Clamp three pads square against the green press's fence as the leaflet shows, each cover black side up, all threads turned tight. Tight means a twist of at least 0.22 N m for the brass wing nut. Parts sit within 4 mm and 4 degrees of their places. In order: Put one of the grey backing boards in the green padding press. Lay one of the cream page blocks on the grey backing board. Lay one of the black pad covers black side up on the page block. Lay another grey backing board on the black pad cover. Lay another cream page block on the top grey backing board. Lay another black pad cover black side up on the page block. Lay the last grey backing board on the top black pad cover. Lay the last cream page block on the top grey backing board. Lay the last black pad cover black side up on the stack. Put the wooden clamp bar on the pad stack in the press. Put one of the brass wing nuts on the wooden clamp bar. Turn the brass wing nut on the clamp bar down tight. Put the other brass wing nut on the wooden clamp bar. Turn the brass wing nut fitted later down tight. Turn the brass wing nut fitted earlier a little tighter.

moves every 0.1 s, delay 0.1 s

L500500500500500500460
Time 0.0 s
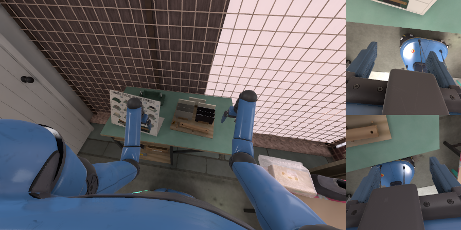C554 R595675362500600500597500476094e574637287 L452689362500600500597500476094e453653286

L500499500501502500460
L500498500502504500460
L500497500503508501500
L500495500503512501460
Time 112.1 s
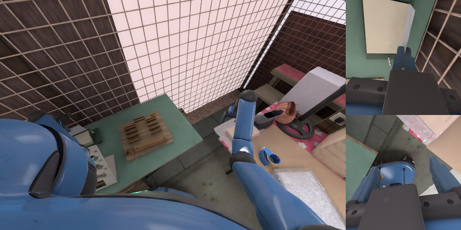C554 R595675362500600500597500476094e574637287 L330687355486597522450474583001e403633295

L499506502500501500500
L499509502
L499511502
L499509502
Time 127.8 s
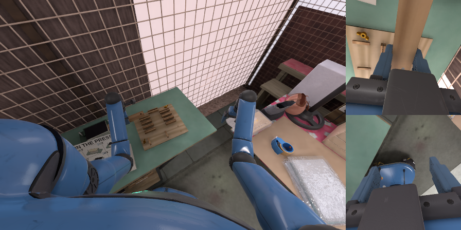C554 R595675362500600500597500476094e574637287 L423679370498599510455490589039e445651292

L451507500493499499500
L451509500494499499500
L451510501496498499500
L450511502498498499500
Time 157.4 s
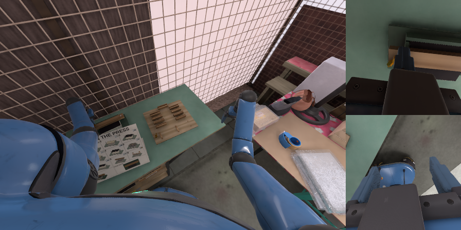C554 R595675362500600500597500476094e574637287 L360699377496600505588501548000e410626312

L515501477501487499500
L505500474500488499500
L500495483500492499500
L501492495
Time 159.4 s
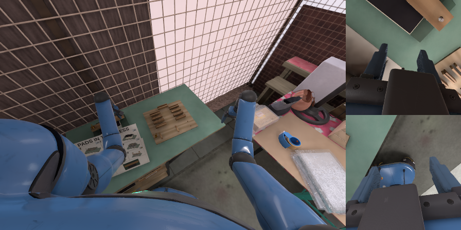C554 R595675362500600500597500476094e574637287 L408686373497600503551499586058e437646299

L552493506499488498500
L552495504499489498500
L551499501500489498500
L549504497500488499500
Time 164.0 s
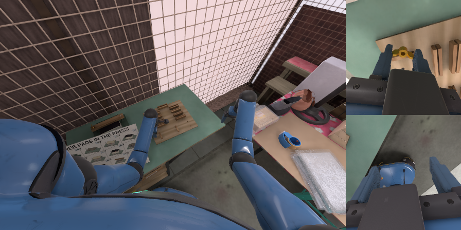C554 R595675362500600500597500476094e573637287 L471707361499600501502499600040e457654282

L489467506499503500500
L477477512500506500500
L465487517500509500500
L457495522500511500500
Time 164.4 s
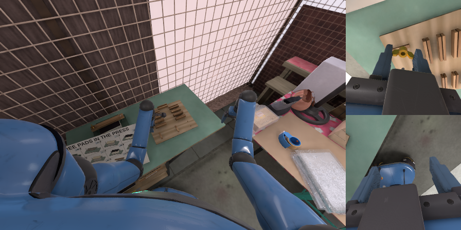C554 R595675362500600500597500476094e573637288 L467694363500600500505500600040e456653286

L454497523500512500500
L453497523500512500500
L453497524500512500500
L454497524500512500500
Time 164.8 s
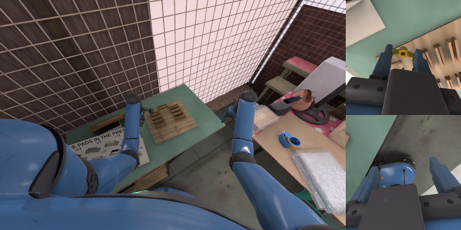C554 R595675362500600500597500476094e574637287 L449691372500600500522500597040e451649296

L454497523501513501500
L454497523501513501500
L454497523501512500500
L454497523500512500500
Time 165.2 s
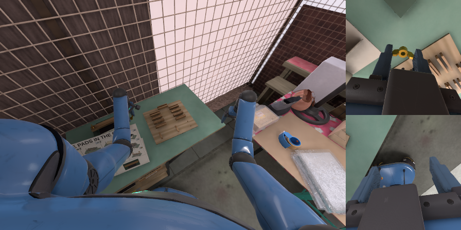C554 R595675362500600500597500476094e573637287 L428690383500600500541500591040e442643307

L456497522500512500500
L459497521501511501500
L470498515501507501500
L482498509500504500500
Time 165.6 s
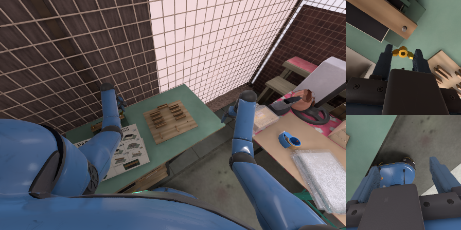C554 R595675361500600500597500476094e574637287 L405689394501600500559500581040e432631319

L493498504500502500500
hold
L501500500
hold
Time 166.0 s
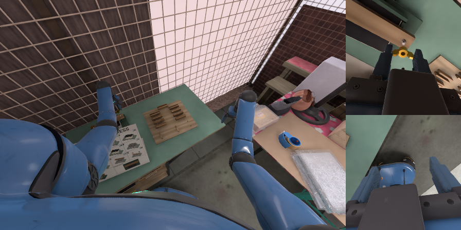C554 R595675362500600500597500476094e574637287 L401689397501600500562500579040e429627322

hold
L500502500
L500504500
L501505500
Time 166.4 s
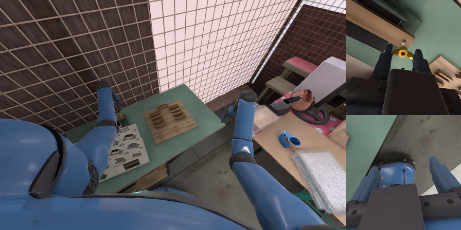C554 R595675362500600500597500476094e574637287 L401689397501600500562500579040e429627322

L501504500
L501505499501501501500
L501505499
L501505499500500500500
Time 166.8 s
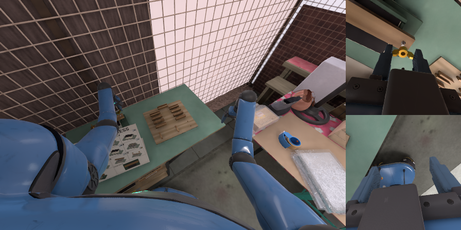C554 R595675362500600500597500476094e573637287 L401691397500600500562500579040e429627322

L500505500
L500505500
L500505500
L500505499
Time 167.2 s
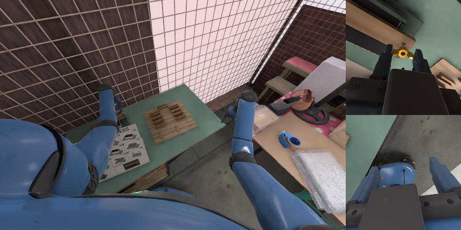C554 R595675362500600500597500476094e574637287 L401694397500600500562500578040e429627322

L500505500
L500505500
L500504500
L500505500
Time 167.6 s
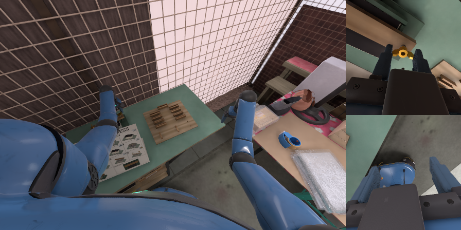C554 R595675362500600500597500476094e574637287 L401697397500600500562500578040e429627323

L500505500
L500505499
L500504500
L500499500
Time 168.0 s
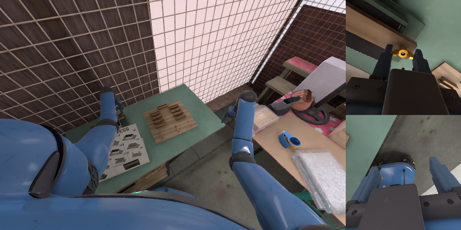C554 R595675362500600500597500476094e574637287 L401699397500600500562500578040e429626323

hold
hold
hold
hold
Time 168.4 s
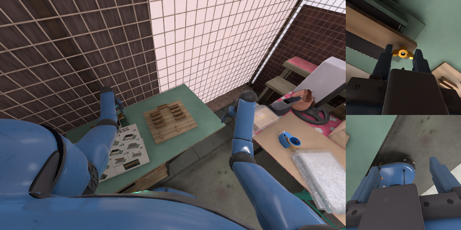C554 R595675361500600500597500476094e574637287 L401699396500600500562500578040e429626323

hold
L501500501500525500500
L501501501500549500500
L501501500500557500500
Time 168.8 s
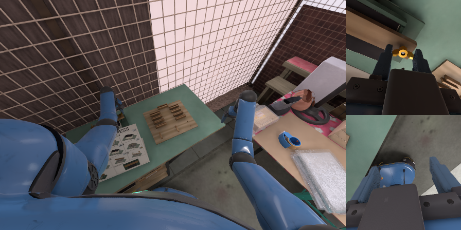C554 R595675362500600500597500476094e574637287 L401699397500600500573500568040e429626323

L501502500500558500500
L501502500500558500500
L501502500500557500500
L501502500500557500500
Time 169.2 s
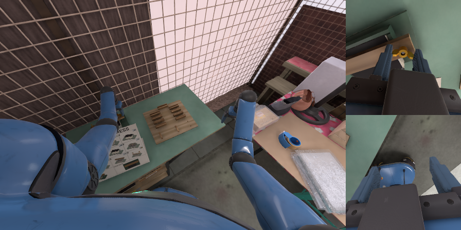C554 R595675362500600500597500476094e573637288 L401699397500600500599500486040e429626323

L501502500500558500500
L500502500500558500500
L500502500500558500500
L500502500500558500500
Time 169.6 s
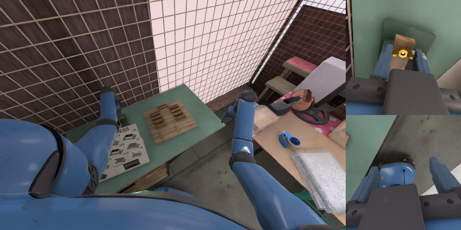C554 R595675362500600500597500476094e573637288 L401699397500600500552500415040e429626323

L500502500500557500500
L500502500500557500500
L500502500500554500510
L500502500500533500500
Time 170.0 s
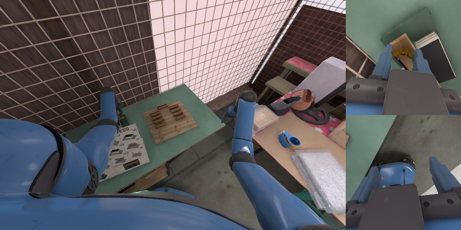C554 R595675362500600500597500476094e573637288 L401699397500600500467500406040e429626323

L500502500500511500500
hold
L499499501
L494496504502500501500
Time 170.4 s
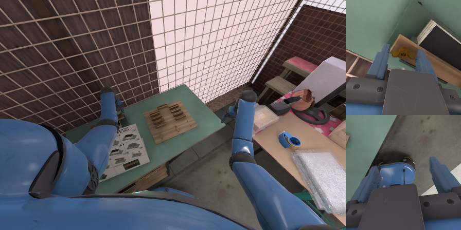C554 R595675361500600500597500476094e574637287 L401700396500600500441500420050e429626323

L488493508504500501500
L487495509504500501500
L488499508504500502460
L492500505502499501460
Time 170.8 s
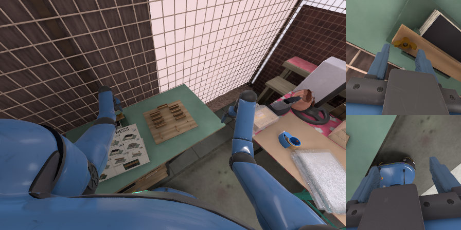C554 R595675362500600500597500476094e573637287 L398698399499600504440502420050e427624324

L498500501501499500460
L500499500501500500460
L501500499500500500468
L500499500
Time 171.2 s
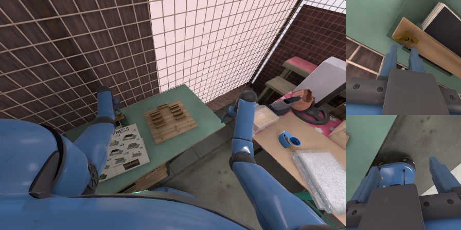C554 R595675362500600500597500476094e574637287 L395698401498600507441504419018e426624324

hold
hold
L502500501500499500500
L511500506500492500500
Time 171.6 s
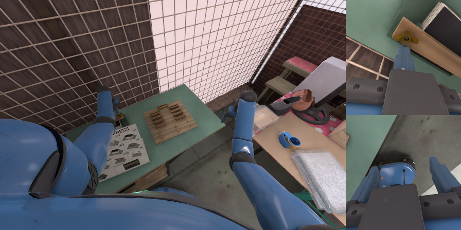C554 R595675362500600500597500476094e574637287 L395698401498600506441504419000e426623324

L521500510500485499500
L526499502501481499500
L525499491501480499500
L519501480500481498500
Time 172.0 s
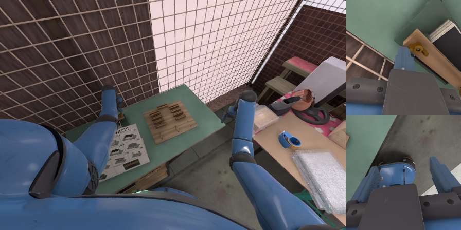C554 R595675361500600500597500476094e574637287 L403698403497600507458505409000e430625325

L509500474500481498500
L496501472500481499500
L485501475500481499500
L476501485500480498500
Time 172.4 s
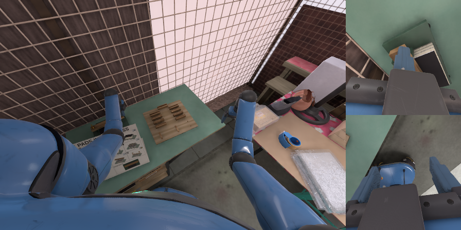C554 R595675361500600500597500476094e573637287 L407698394497600507486506401000e434636314

L472500497500480498500
L475500510500481499500
L482500521501481499500
L493499526501481499500
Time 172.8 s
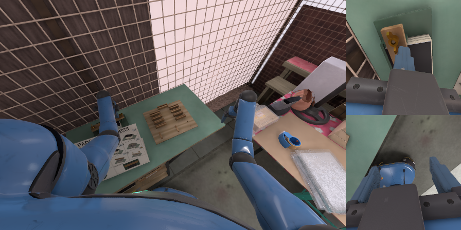C554 R595675362500600500597500476094e573637288 L398698391498600506513506401000e429634315

L504499527501481499500
L517499522501481499500
L525499513501481499500
L527499500501481499500
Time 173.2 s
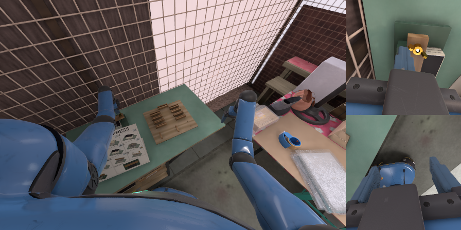C554 R595675362500600500597500476094e574637287 L397699401498600506542506409000e428622326

L524499487501481499500
L517500477501481499500
L507501472500481498500
L493501473500480498500
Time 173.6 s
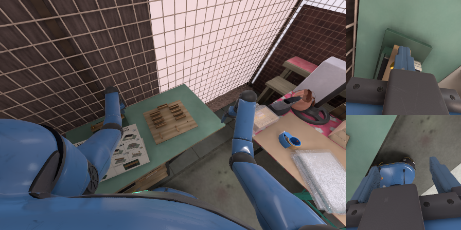C554 R595675361500600500597500476094e574637287 L408698398497600507569507428000e434632318

L481501478500480498500
L474501489500481498500
L472501501500481499500
L477500513500481499500
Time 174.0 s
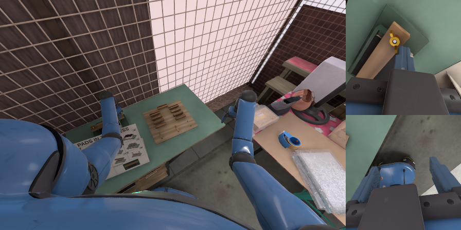C554 R595675362500600500597500476094e573637288 L401698390498600507588505452000e432637312

L484499522500481499500
L496499527501481499500
L508499526501481499500
L519499519501481499500
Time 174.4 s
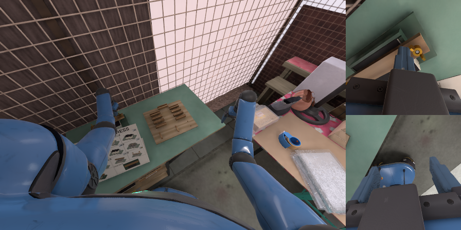C554 R595675362500600500597500476094e574637287 L395699397498600506597503477000e427626322

L527499509501481499500
L527500496501481499500
L524500484501481499500
L514501475500481498500
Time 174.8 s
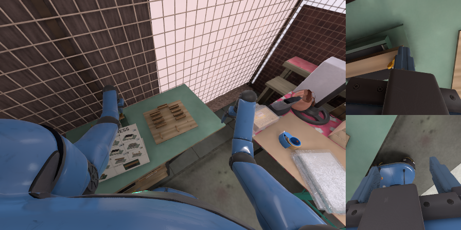C554 R595675361500600500597500476094e574637287 L404699402497600507599502510000e431626324

L503501471500481498500
L489500474500480499500
L479500481500480499500
L473501493500481498500
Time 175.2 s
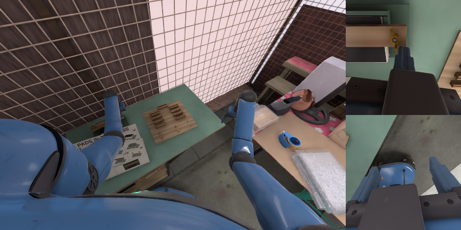C554 R595675362500600500597500476094e573637287 L406699392497600507592500539000e434637313

L472501503500481498500
L478500516501481499500
L487499524501481500500
L500499526500481499500
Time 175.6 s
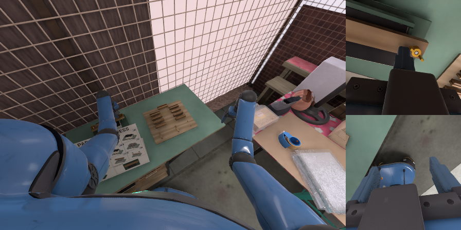C554 R595675362500600500597500476094e573637288 L396699394498600507576497564000e428632317

L512499525501481499500
L522499517501481499500
L527499506501481499500
L525500492501481499500
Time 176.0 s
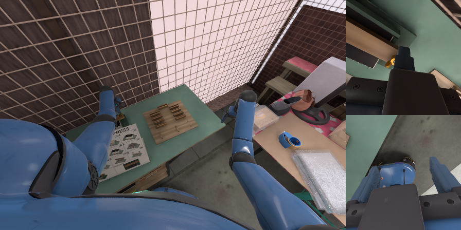C554 R595675362500600500597500476094e574637287 L398699403497600507557496582000e428622326

L520499483501482499500
L511496487500489499500
L503492496
L498490500
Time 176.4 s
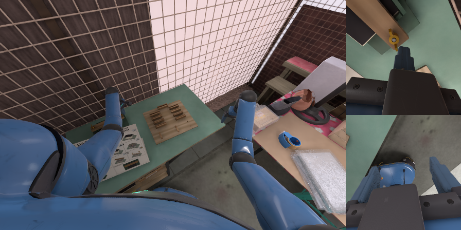C554 R595675362500600500597500476094e573637287 L408698399497600507532494595000e434632319

L496492499500500500520
L492495497498500499500
L489498494496500499538
L487500494496500499500
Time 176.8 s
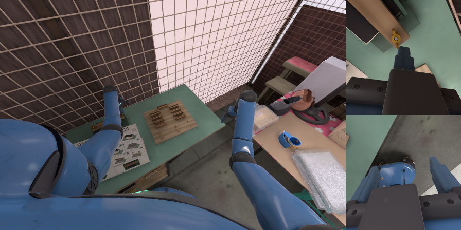C554 R595675362500600500597500476094e574637287 L407695399498600506532495595000e433631319

L488501495496500498500
L492500497
hold
hold
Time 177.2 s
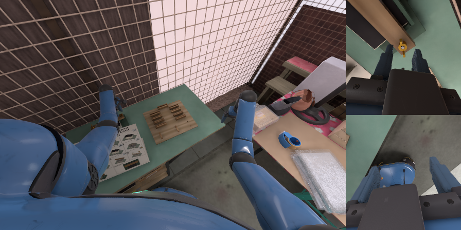C554 R595675362500600500597500476094e574637287 L401695397500600500531500595038e429627322

hold
hold
L500500500500496500500
L500501500500490500500
L499503500500482500500
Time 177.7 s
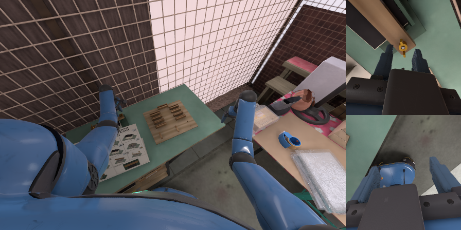C554 R595675362500600500597500476094e573637287 L401695396500600500529500596038e429627322

L499505500500477500500
L500508500500480500500
L500511500500486500500
L500511500500493500500
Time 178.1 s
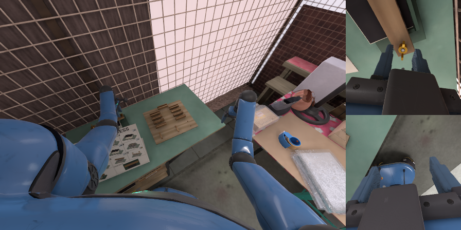C554 R595675362500600500597500476094e573637287 L401698396500600500500500600038e429627322

L500509500500498500462
L500505499
hold
hold
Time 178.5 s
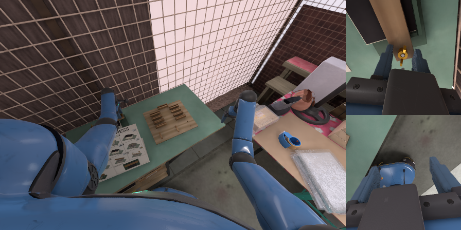C554 R595675362500600500597500476094e574637287 L401702396500600500494500600037e429625323

hold
hold
hold
hold
L500499500500521500500
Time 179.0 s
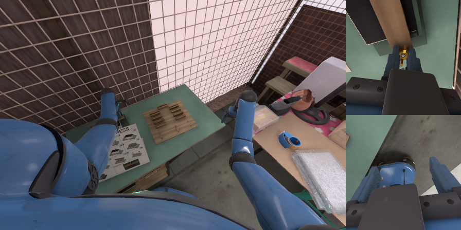C554 R595675362500600500597500476094e574637287 L401702396500600500494500600017e429625323

L500500500500543500500
L500500500500550500500
L500500500500550500500
L500500500500550500500
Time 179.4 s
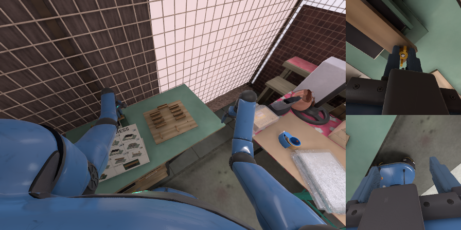C554 R595675362500600500597500476094e573637287 L401702397500600500552500585017e429625324

L500500500500551500500
L500500500500551500500
L500500500500550500500
L500500500500550500500
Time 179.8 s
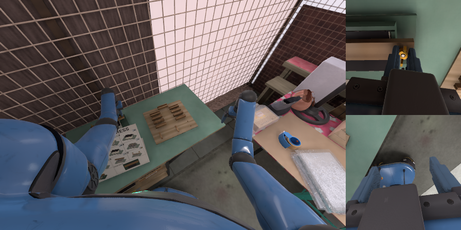C554 R595675362500600500597500476094e573637287 L401702397500600500597500524017e429625324

L500500500500550500500
L500500500500550500500
L500500500500548500500
L499500500500537500500
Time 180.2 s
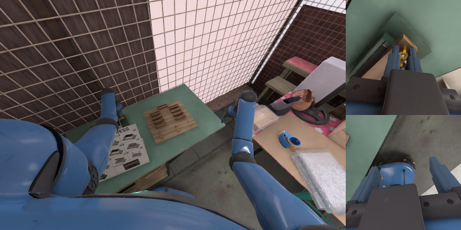C554 R595675362500600500597500476094e573637287 L401702397500600500587500450017e429625324

L499500500500525500500
L499500500500519500500
L499500500500518500500
L499500500500518500500
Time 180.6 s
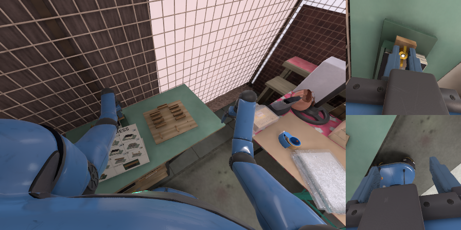C554 R595675362500600500597500476094e573637287 L401702397500600500561500421017e429625324

L500500500500518500500
L500500500500518500500
L500500500500518500500
L500499500500518500500
